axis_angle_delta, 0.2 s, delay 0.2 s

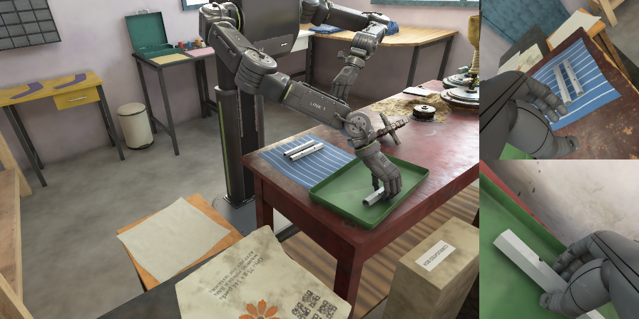R 681 -103 777, 0 5 -100, 99 11 0, 22, tips 13 23 105, 18 61 106, 3 55 106, -11 54 102, -23 56 92. L 360 100 896, 0 0 -100, -9 100 0, 26, tips 12 -20 105, 18 -58 105, 3 -59 105, -10 -59 102, -23 -61 92. Base. Camera 1007 -778 1305, -71 48 -52, 59 80 -7

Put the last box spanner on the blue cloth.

right position: 0.0 0.0 0.1; gripper: 0.4; thumb: 0.0 1.0 -0.3; index: 0.0 -0.6 -0.1; middle: 0.0 -0.1 -0.1; ring: 0.0 -0.3 -0.1; little: 0.0 -0.2 0.0
left position: 0.0 0.0 0.0; gripper: 2.6; thumb: 0.0 0.0 0.0; index: 0.0 0.0 0.0; middle: 0.0 -0.1 0.0; ring: 0.0 -0.1 0.0; little: 0.0 0.0 0.0
base: 0.0 0.0 0.0
